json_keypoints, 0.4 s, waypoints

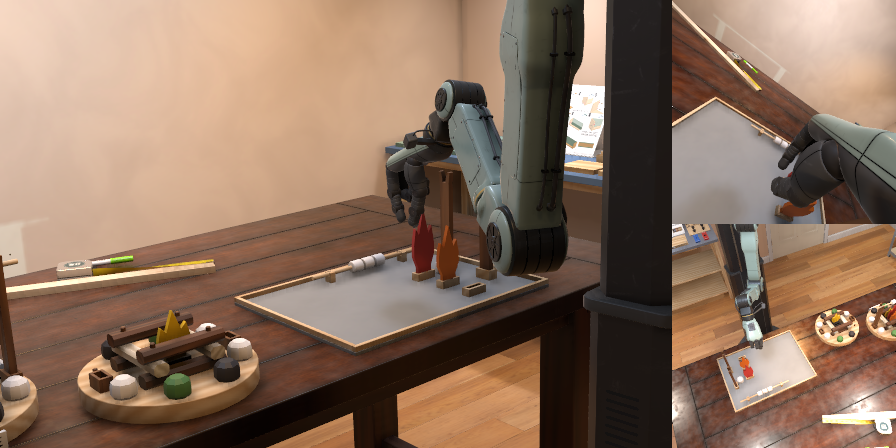R 508 -208 1084, 7 -1 -100, 97 -23 7, 5, tips 19 39 149, 21 74 150, 8 53 89, -13 48 80. Base. Camera -618 1059 1504, 70 -67 -25, -70 -71 -5
{"arm": {"points": [500.3, -205.8, 1204.2, 495.9, -204.7, 1083.6, 520.5, -210.4, 1085.3], "thumb": [19.0, 38.8, 148.6], "index": [21.2, 73.7, 150.3], "middle": [8.2, 52.8, 89.2], "ring": [-13.4, 48.4, 79.6]}, "base": [0.0, 0.0, 0.000]}

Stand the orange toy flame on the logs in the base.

{"arm": {"points": [496.5, -315.2, 1191.6, 491.4, -315.3, 1071.0, 516.8, -321.4, 1072.7], "thumb": [19.1, 38.7, 148.7], "index": [20.7, 74.3, 150.4], "middle": [8.2, 52.9, 88.8], "ring": [-13.3, 48.5, 79.1]}}
